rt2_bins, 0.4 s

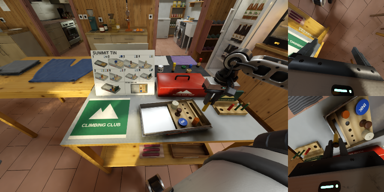R 278 -453 132, 1 -1 -100, 53 85 0, 19. L 320 340 188, 0 0 -100, 0 100 0, 110. Base. Head -24 43. Camera 115 -34 471, 67 -30 -68, -41 -91 0

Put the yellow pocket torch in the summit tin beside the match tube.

0 133 165 123 129 128 174 255 128 128 128 128 128 128 0 128 128 128 128 128
